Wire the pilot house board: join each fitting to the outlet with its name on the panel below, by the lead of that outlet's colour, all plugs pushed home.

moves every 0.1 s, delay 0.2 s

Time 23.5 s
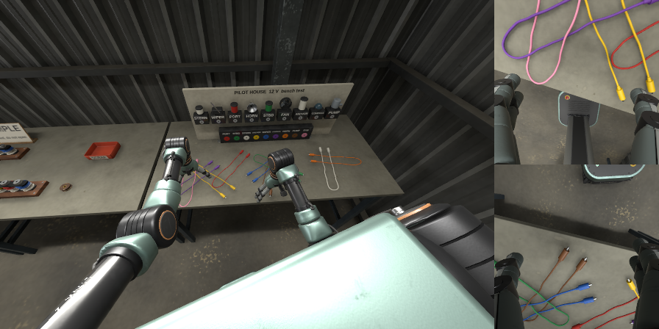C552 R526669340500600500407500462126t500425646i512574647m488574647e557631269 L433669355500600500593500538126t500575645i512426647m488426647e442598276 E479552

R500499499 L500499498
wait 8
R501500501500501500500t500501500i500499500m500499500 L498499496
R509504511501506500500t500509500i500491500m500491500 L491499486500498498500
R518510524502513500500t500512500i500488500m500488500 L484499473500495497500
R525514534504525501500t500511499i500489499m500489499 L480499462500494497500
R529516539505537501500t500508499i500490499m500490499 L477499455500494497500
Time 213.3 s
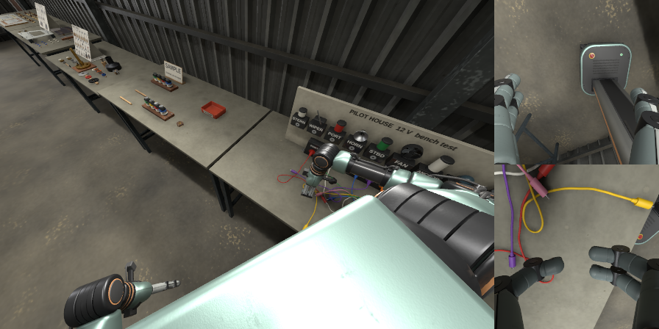C554 R566670341500600500464500407027t500478630i512521631m488521630e617587284 L423667242501600500593499537126t500575645i512426647m488426647e451622170 E474553

R517523521
R508512510
R502503502
hold
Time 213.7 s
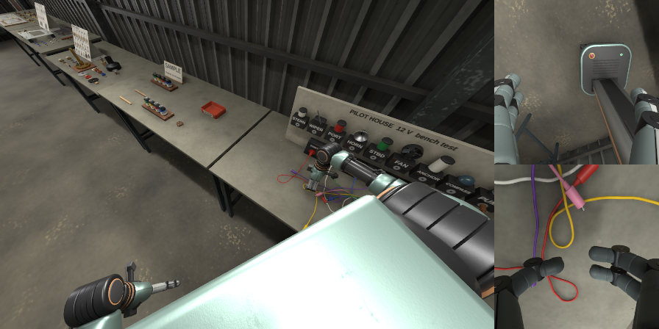C554 R576681353499600499464499407027t500478630i512521631m488521630e609599284 L423667242501600500593499537126t500575645i512426647m488426647e451622169 E474553

hold
R500499499i500501500
Rt500494506i500506506m500506506
Rt500478515i500522515m500522515
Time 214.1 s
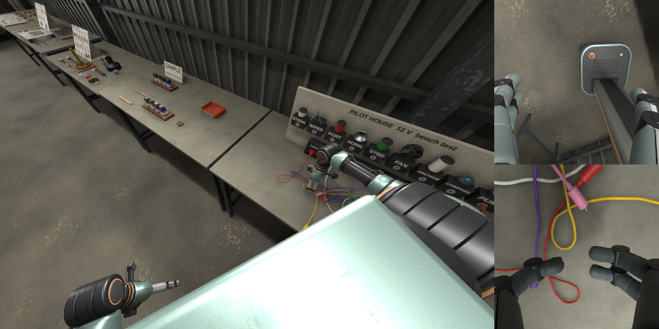C554 R576681353500600500465500407027t500478630i512521631m488521630e609601284 L423667242501600500593499537126t500575645i512426647m488426647e451622169 E474553

Rt500463516i500540516m500540516
Rt500460510i500544509m500544509
Rt500470502i500530501
Rt500483498i500514498m500514498
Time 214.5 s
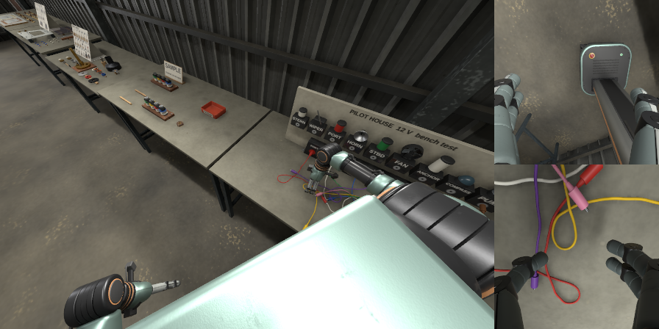C554 R576681353500600500465500407086t500449647i512552648m488552648e609600284 L423667242501600500593499537126t500575645i512426647m488426647e451622169 E474553

hold
hold
Rt500504500i500496500m500496500
Rt500512500i500488500m500488500
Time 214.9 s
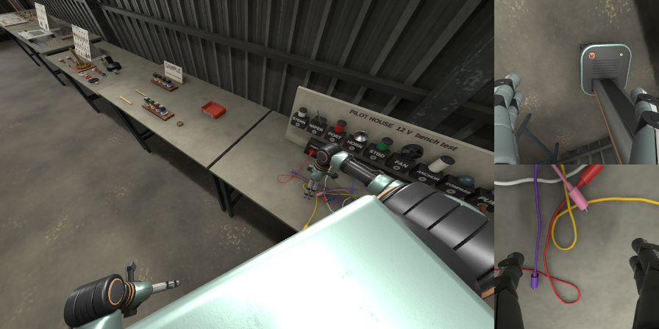C554 R576681353500600500465500407126t500426646i512573647m488574647e609600284 L423667242501600500593499537126t500575645i512426647m488426647e451622169 E474553

Rm500489500
Rt500509499i500490499m500490499
Rt500507499i500490499m500489499
Rt500506500i500489500m500489500
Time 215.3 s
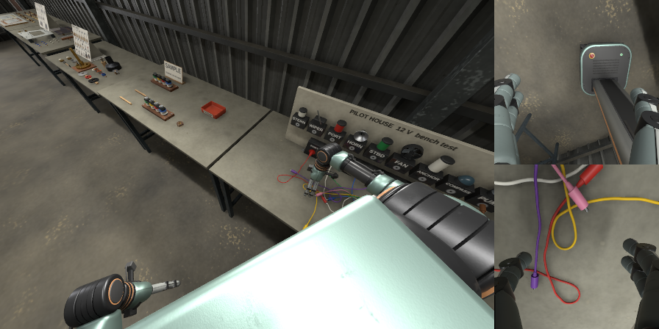C554 R576681353500600500465500407108t500437646i512562647m488562647e609600284 L423667242501600500593499537126t500575645i512426647m488426647e451622169 E474553

Rt500506500i500488500m500488500
Rt500506500i500487500m500487500
Rt500507500i500488500m500488500
Rt500508500i500488500m500488500
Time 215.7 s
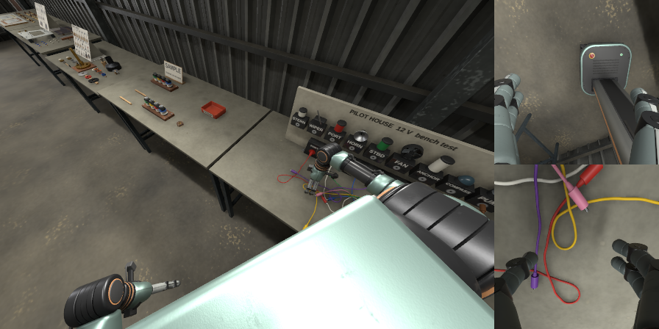C554 R576681353500600500465500407087t500445646i512548647m488548647e609600284 L423667242501600500593499537126t500575645i512426647m488426647e451622169 E474553

Rt500509500i500488500m500488500
Rt500509500i500488500m500488500
Rt500509500i500488500m500488500
Rt500511500i500488500m500488500
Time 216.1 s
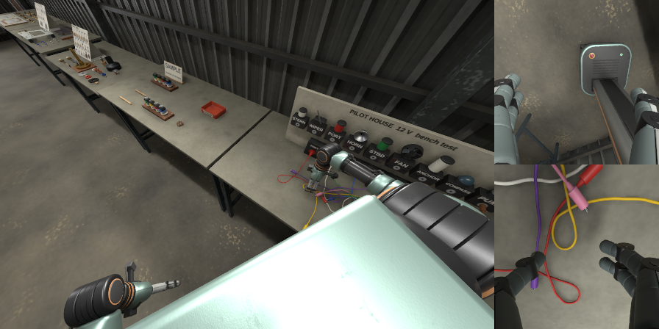C554 R576681353500600500465500407062t500454646i512533647m488534647e609600284 L423667242501600500593499537126t500575645i512426647m488426647e451622169 E474553

Rt500512500i500495500m500495500
Rt500512500i500495500m500495500
Rt500512500
Rt500504499i500496499m500496499
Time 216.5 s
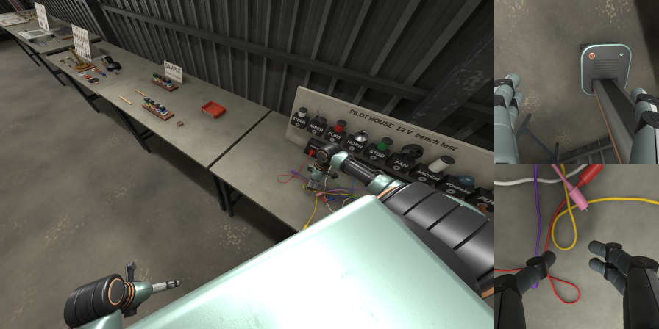C554 R576681353500600500465500407038t500468646i512522647m488522647e609600284 L423667242501600500593499537126t500575645i512426647m488426647e451622169 E474553

Rt500517494i500485495m500485495
Rt500504499i500498499m500498499
Rt500515495i500490497m500490497
Rt500497503i500507503m500507503
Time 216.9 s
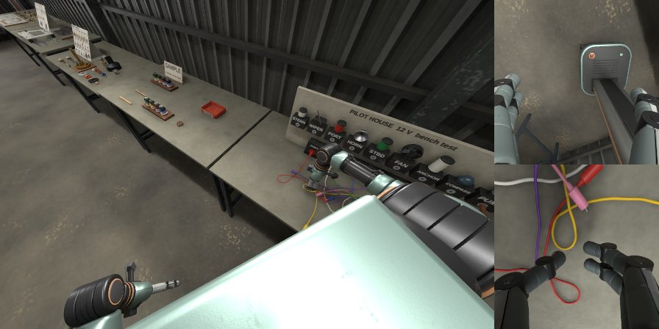C554 R576681353500600500465500407014t500482643i512513644m488513644e609600284 L423667242501600500593499537126t500575645i512426647m488426647e451622169 E474553

hold
Rt500493503m500507502
hold
Ri500501500
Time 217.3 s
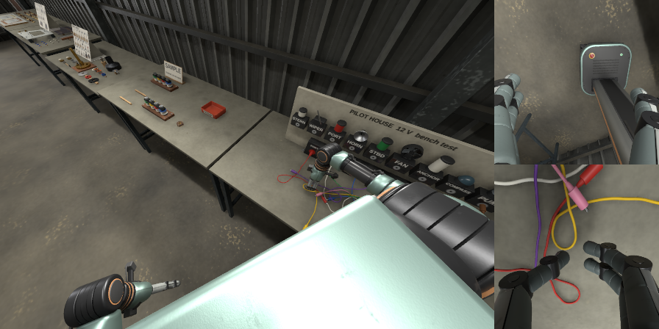C554 R576681353500600500465500407019t500482645i512517646m488517646e609600284 L423667242501600500593499537126t500575645i512426647m488426647e451622169 E474553

hold
hold
hold
R500499500
R500498500
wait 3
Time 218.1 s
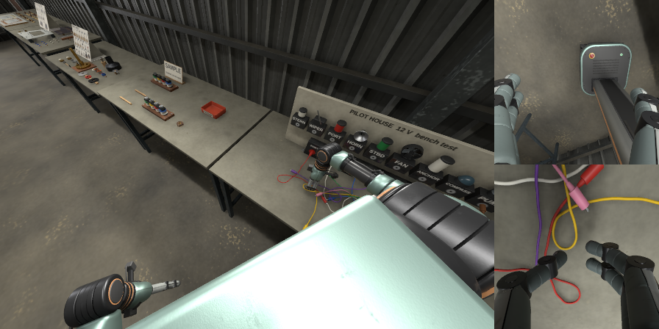C554 R576681354500600500465500407022t500480645i512519647m488519646e609600284 L423667242501600500593499537126t500575645i512426647m488426647e451622169 E474553

R501508499500502500500
R503517498500504500500
R504523498500505500500
R503525498500505500500
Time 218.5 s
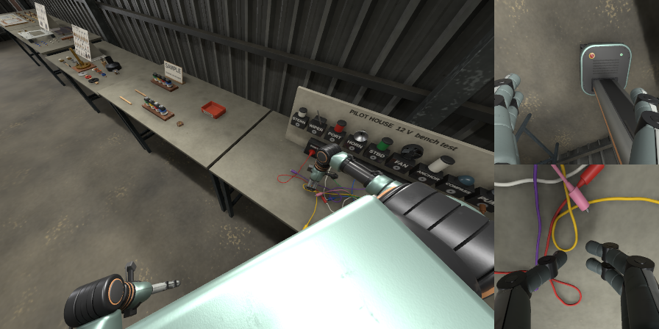C554 R577683354500600500463500407022t500480645i512519647m488519646e608601284 L423667242501600500593499537126t500575645i512426647m488426647e451622169 E474553

R501523498
R500518499
R500511499
R500506499
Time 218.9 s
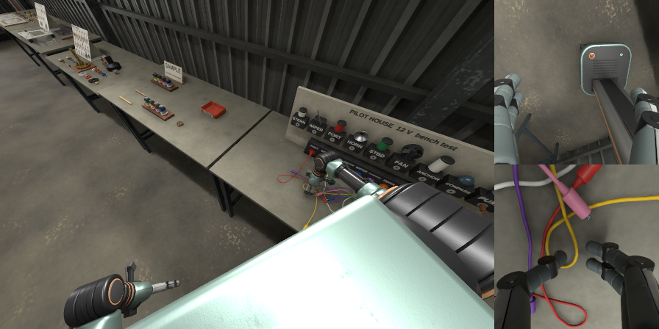C554 R578694353499600499458499409022t500480645i512519647m488519646e602608282 L423667242501600500593499537126t500575645i512426647m488426647e451622169 E474553

hold
hold
Rt500504500i500496500m500496500
Ri500495500
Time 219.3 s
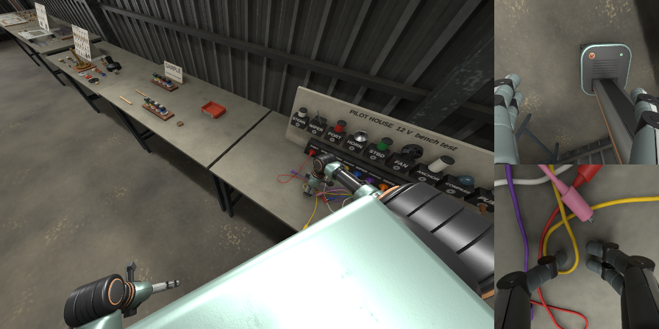C554 R578696353500600500458500409022t500480645i512519647m488519646e600610282 L423667242501600500593499537126t500575645i512426647m488426647e451622170 E474553

Rt500505500m500496500
Rt500505500i500495500m500495500
Ri500495500
Rt500505500i500495500m500495500
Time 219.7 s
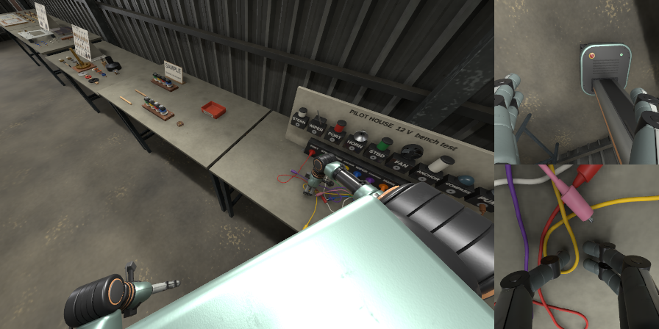C554 R578696353500600500458500409014t500484645i512515647m488515646e600610282 L423667242501600500593499537126t500575645i512426647m488426647e451622169 E474553

Rt500505500i500495500m500495500
Rt500505500i500495500m500495500
Rt500505500i500495500m500495500
Rt500505500i500495500m500495500
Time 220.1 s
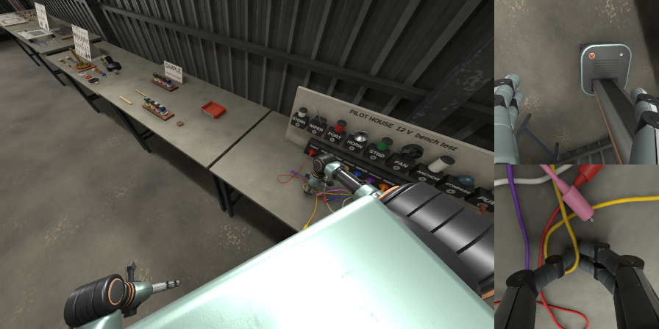C554 R578696353500600500458500409004t500489646i512509647m488509647e600610282 L423667242501600500593499537126t500575645i512426647m488426647e451622169 E474553

Rt500506500i500494500m500495500
Rt500507499i500493499m500494499
Rt500505498i500496498m500496498
Rt500509496i500493497m500493497
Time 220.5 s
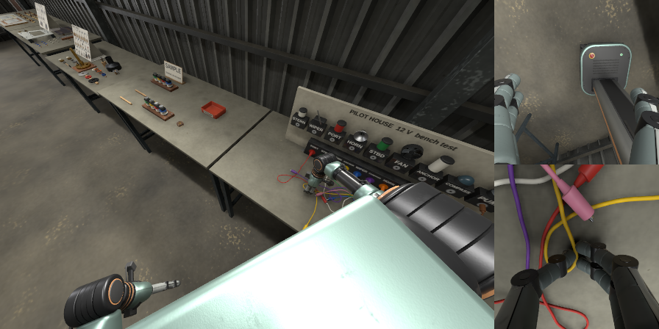C554 R578696354500600500458500409000t500490647i512507648m488506648e600610282 L423667242501600500593499537126t500575645i512426647m488426647e451622170 E474553

R499501498
R499492498
R496482498500501500500
R484478502
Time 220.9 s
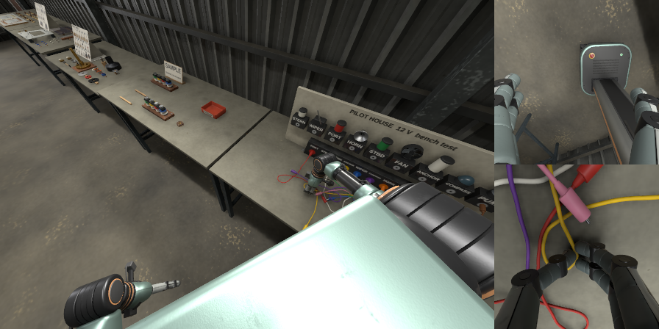C554 R578695353500600500458500409000t500491647i512506648m488505647e600610282 L423667242501600500593499537126t500575645i512426647m488426647e451622169 E474553

R473482505
R478489504
R490495501
hold
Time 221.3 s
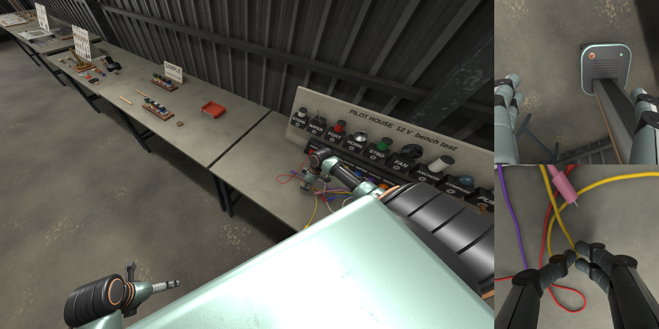C554 R571688355500600500457500410000t500491647i512506648m488505647e600610283 L423667242501600500593499537126t500575645i512426647m488426647e451622169 E474553

hold
hold
hold
hold
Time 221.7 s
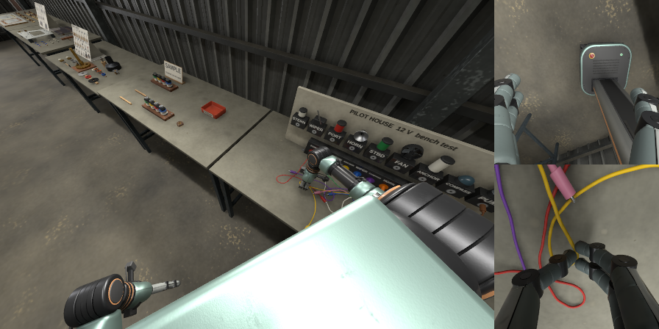C554 R570688355500600500457500410000t500491647i512506648m488505647e599610283 L423667242501600500593499537126t500575645i512426647m488426647e451622169 E474553

hold
hold
R500500498
hold
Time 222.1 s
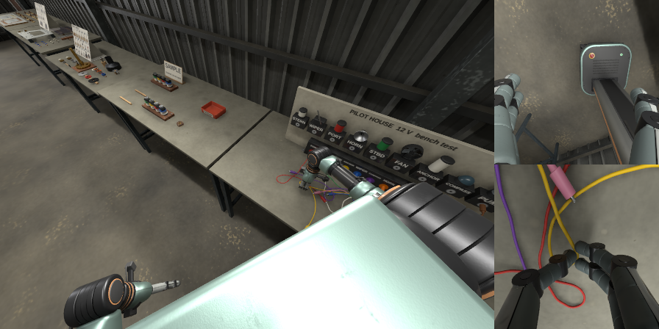C554 R570688355500600500457500410000t500492647i512506648m488505647e599610283 L423667242501600500593499537126t500575645i512426647m488426647e451622169 E474553

hold
hold
hold
hold
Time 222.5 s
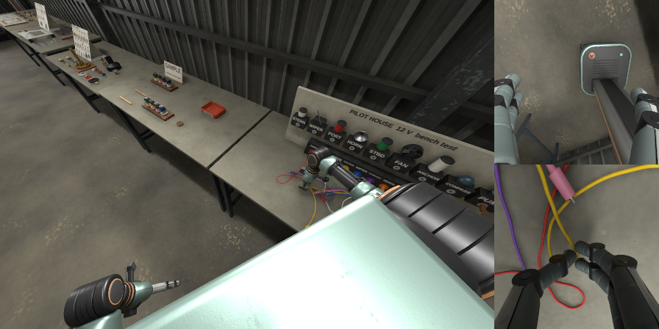C554 R570688354500600500457500410000t500492647i512506648m488505647e599610283 L423667242501600500593499537126t500575645i512426647m488426647e451622169 E474553

hold
R482498503500499500500
R464497507
R454497510
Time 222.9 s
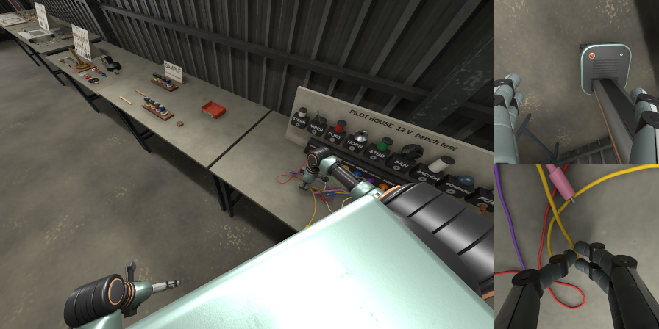C554 R570688355500600500457500410000t500492647i512506648m488505647e599610283 L423667242501600500593499537126t500575645i512426647m488426647e451622169 E474553

R454498509
R456498508
R457498508
R458499508
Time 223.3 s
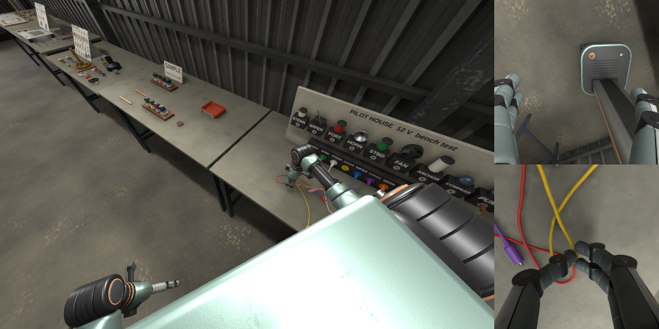C554 R551688358500600500458500409000t500492647i512506648m488505647e584620285 L423667242501600500593499537126t500575645i512426647m488426647e451622169 E474553

R457499508
R457499507
R458499507
R457499508
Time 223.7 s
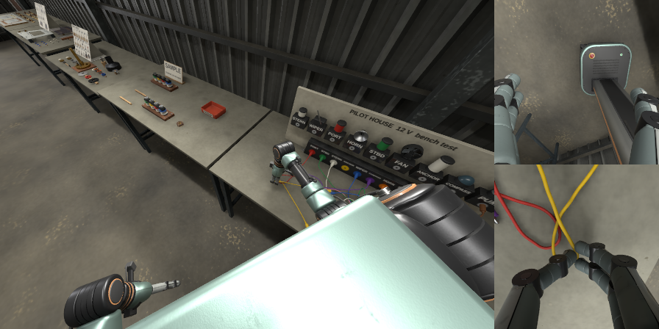C554 R533687362500600500458500409000t500492647i512506648m488505647e565625288 L423667242501600500593499537126t500575645i512426647m488426647e451622169 E474553

R457498508
R457499508
R459500507
R459503507
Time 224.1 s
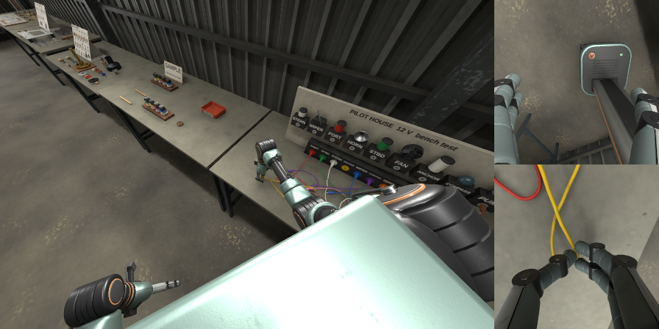C554 R515687365500600500458500409000t500492647i512506648m488505647e548625292 L423667242501600500593499537126t500575645i512426647m488426647e451622169 E474553

R467508506
R480514503
R493516501
R500510499
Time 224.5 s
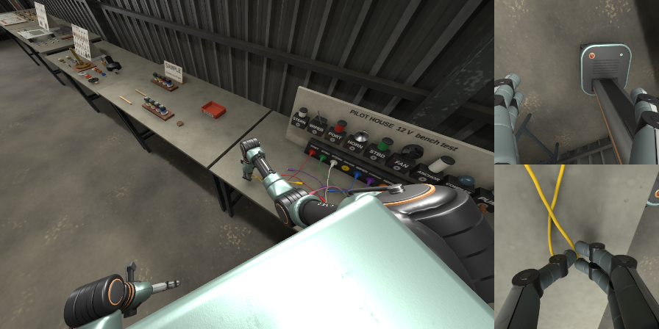C554 R499690368500600500458500409000t500492647i512506648m488505647e535621297 L423667242501600500593499537126t500575645i512426647m488426647e452622169 E474553

hold
hold
hold
hold
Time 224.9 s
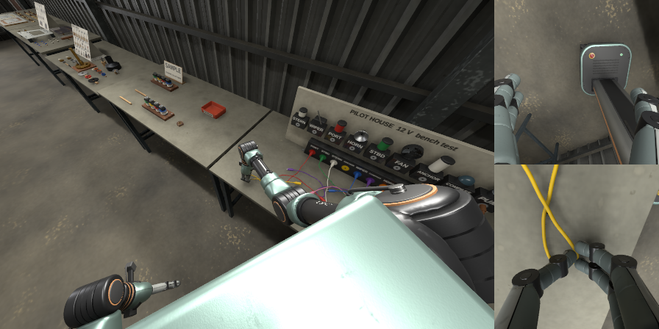C554 R498694368500600500458500409000t500492647i512506648m488505647e532620298 L423667242501600500593499537126t500575645i512426647m488426647e451622169 E474553

R501500500
Rt500505498i500496498m500497499
Rt500496499i500506499m500507500
Rt500485499i500517499m500518500
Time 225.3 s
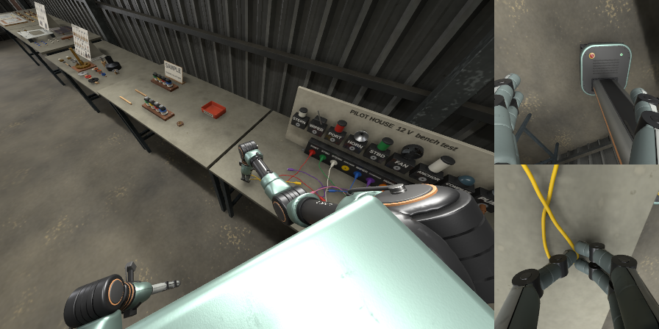C554 R498694368500600500458500409000t500492647i512506648m488505647e532620298 L423667242501600500593499537126t500575645i512426647m488426647e452622169 E474553

Rt500482499i500520499m500521499
Rt500486500
Rm500508500
Ri500503500
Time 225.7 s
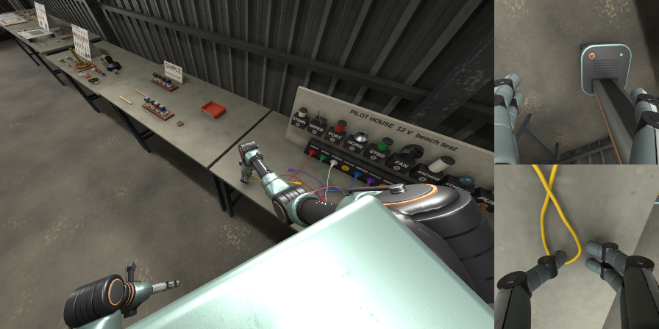C554 R498694369500600500458500409027t500477646i512521647m488521647e532620298 L423667242501600500593499537126t500575645i512426647m488426647e451622169 E474553

hold
R508499500
R522499503
R525494504
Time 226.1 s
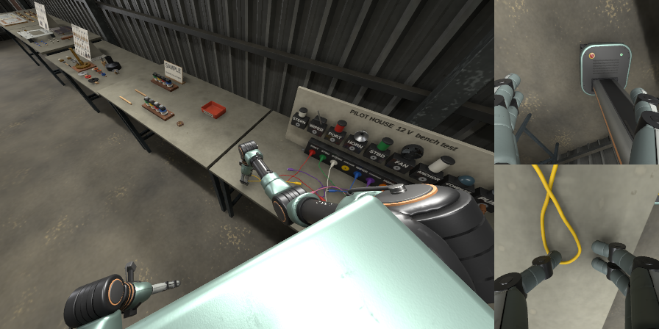C554 R498694369500600500458500409036t500473646i512526646m488526647e532620298 L423667242501600500593499537126t500575645i512426647m488426647e451622169 E474553

R514485502
R503478500
R500475499
R500475499
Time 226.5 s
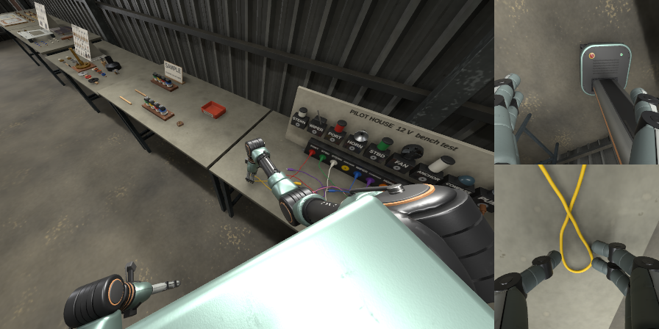C554 R505690370500600500458500409036t500473646i512526646m488526647e537621298 L423667242501600500593499537126t500575645i512426647m488426647e451622169 E474553

R500476499
R501481499
R501491499
hold
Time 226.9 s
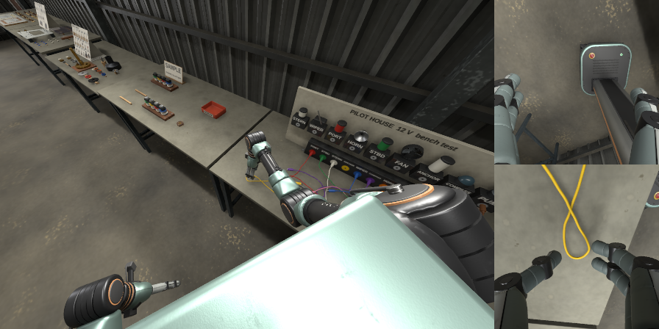C554 R505680370500600500458500409036t500473646i512526646m488526647e539622298 L423667242501600500593499537126t500575645i512426647m488426647e452622169 E474553

hold
hold
Rt500497501i500503501m500502501
Rt500486503i500514503m500514503
Rt500473504i500529504m500530503
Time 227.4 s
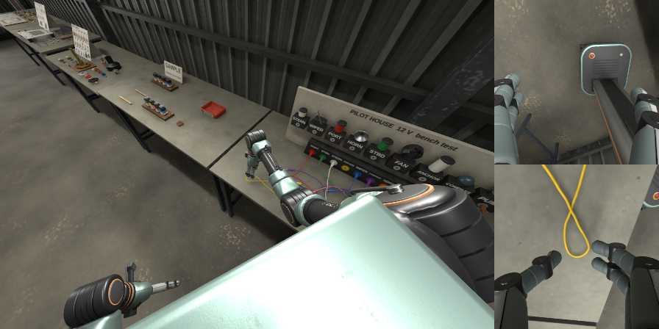C554 R506679370500600500458500409036t500473646i512526646m488526647e539622298 L423667242501600500593499537126t500575645i512426647m488426647e451622169 E474553

Rt500463500i500536500m500540499
Rt500468497i500534497m500533497
Rt500478496m500520496
hold
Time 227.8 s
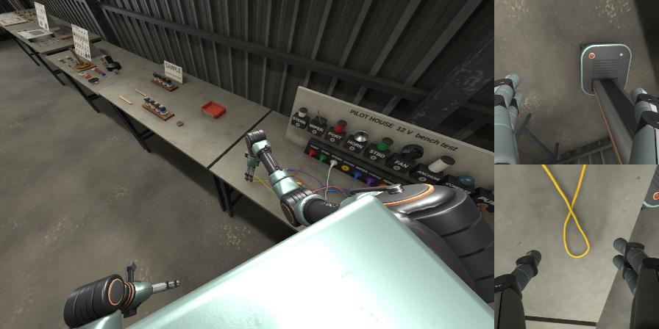C554 R505679370500600500458500409102t500440649i512558650m488560650e539622298 L423667242501600500593499537126t500575645i512426647m488426647e451622169 E474553

hold
Rt500499499
R501499496500504500500t500508500i500492500m500492500
R501498489500510500500t500512500i500488500m500488500
